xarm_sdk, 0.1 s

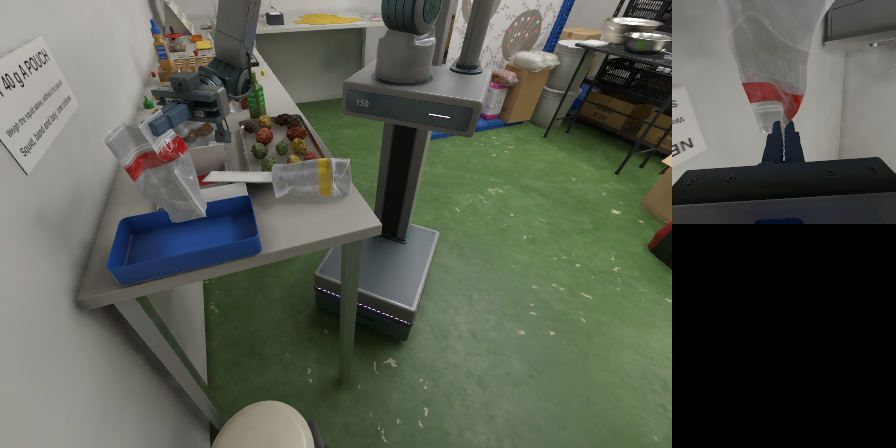R 654 -216 1045, 98 18 -2, -18 98 0, 2. Base. Camera 938 211 1236, -68 -31 -66, -42 91 0
arm.set_servo_cartesian([654.5, -216.1, 1044.6, 171.9, 88.8, -177.7])
arm.set_gripper_position(15)
base.move(0.0, 0.0, 0.0)

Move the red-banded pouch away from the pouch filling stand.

arm.set_servo_cartesian([648.3, -211.6, 1039.5, 171.9, 88.8, -175.7])
arm.set_gripper_position(30)
